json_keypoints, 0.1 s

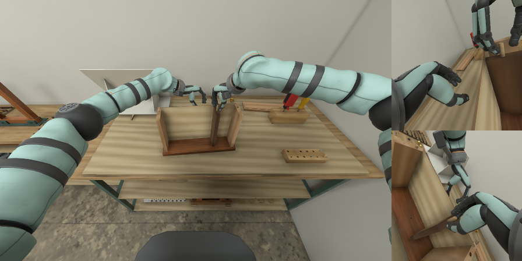R 554 -87 259, 2 2 -100, 87 50 3, 18, tips 13 24 104, 18 55 106, 4 54 106. L 638 -24 210, -12 -42 -90, -69 69 -23, 30, tips 13 -18 104, 18 -60 106, 4 -60 106. Base. Head 0 42. Camera 118 -1 580, 69 0 -73, 0 -100 0
{"right": {"points": [551.1, -89.6, 378.8, 537.4, -96.8, 258.3, 570.0, -78.1, 259.4], "thumb": [13.0, 24.3, 104.5], "index": [17.6, 54.7, 105.7], "middle": [3.5, 54.3, 105.5]}, "left": {"points": [651.6, 26.7, 318.1, 620.5, -7.2, 204.5, 654.6, -41.3, 216.2], "thumb": [12.9, -18.1, 104.4], "index": [17.6, -60.2, 105.6], "middle": [3.9, -60.4, 105.6]}, "base": [0.0, 0.0, 0.000], "head": [-0.001, 0.732]}

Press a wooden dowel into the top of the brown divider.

{"right": {"points": [551.4, -89.8, 378.7, 537.5, -96.9, 258.2, 570.4, -78.1, 259.2], "index": [17.6, 54.9, 105.2], "middle": [3.5, 53.9, 105.6]}, "left": {"points": [651.7, 26.5, 318.0, 620.6, -7.3, 204.5, 654.6, -41.2, 216.0], "thumb": [12.2, -18.1, 105.1], "index": [17.6, -60.4, 105.6], "middle": [3.9, -60.6, 105.7]}, "base": [0.1, 0.0, 0.000]}
